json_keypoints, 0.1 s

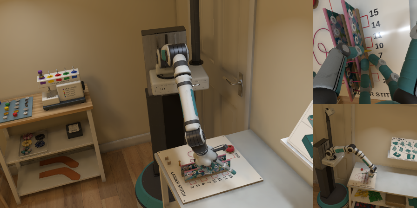R 645 108 69, -27 32 -91, 48 -78 -42, 16, tips 0 -16 147, 113 -37 129, 9 13 147, -9 13 147, -113 -37 129. Base. Camera 1838 -166 1095, -88 4 -48, 9 99 -9
{"arm": {"points": [677.5, 69.8, 177.8, 636.1, 121.7, 76.3, 652.9, 94.1, 61.6], "thumb": [0.0, -15.9, 146.7], "index": [112.6, -36.8, 129.1], "middle": [9.2, 12.7, 146.6], "ring": [-9.1, 12.7, 146.6], "little": [-112.6, -36.7, 128.7]}, "base": [0.0, 0.0, 0.000]}

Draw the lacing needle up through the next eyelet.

{"arm": {"points": [676.4, 71.7, 160.7, 634.5, 123.4, 59.3, 651.6, 96.0, 44.5], "thumb": [0.0, -15.8, 146.8], "index": [112.7, -36.9, 129.9], "middle": [8.6, 12.2, 146.7], "ring": [-8.6, 12.1, 146.4], "little": [-112.6, -36.7, 128.6]}}
